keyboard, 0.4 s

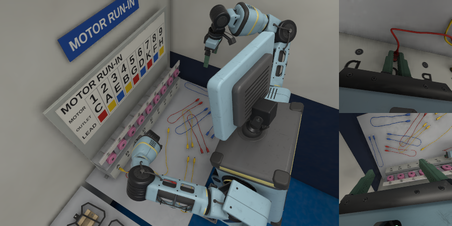R 203 617 759, 0 100 0, -49 0 -87, 110. L -188 1051 486, -43 87 24, -48 0 -88, 12. Base. Camera 1910, 0 83 57, 100 1 0

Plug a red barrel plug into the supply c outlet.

L> s1 z16
